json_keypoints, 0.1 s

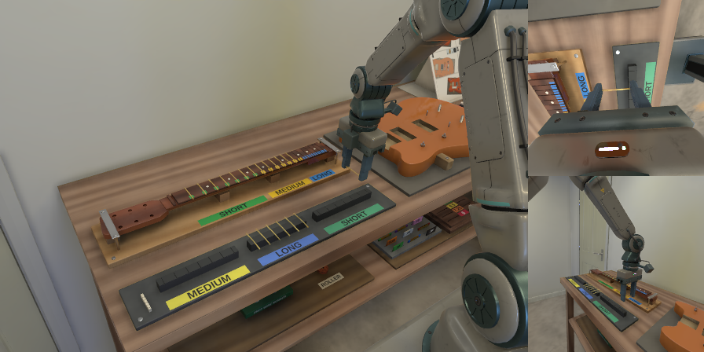R 528 -181 65, 1 0 -100, -100 0 -1, 50. Base. Camera -46 468 650, 67 -45 -59, -54 -84 3
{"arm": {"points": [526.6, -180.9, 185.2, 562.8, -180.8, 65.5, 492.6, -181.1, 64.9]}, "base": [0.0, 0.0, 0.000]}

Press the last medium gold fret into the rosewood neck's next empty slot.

{"arm": {"points": [574.7, -158.9, 196.9, 606.1, -158.7, 77.2, 545.8, -159.0, 76.6]}}
